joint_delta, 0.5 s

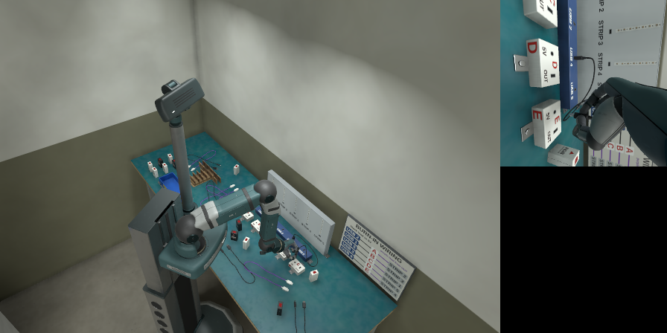R joints -45 67 115 -57 -54, 444 353 82, 66 -3 -75, 9 100 4, 0, tips 17 34 107, 19 54 110, 7 45 63. Torso joints 819. Base. Camera 638 -755 1617, -29 70 -65, 92 40 1

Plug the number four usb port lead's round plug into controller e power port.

R500535474490500500t501512492i504482487m500501498 B500500500
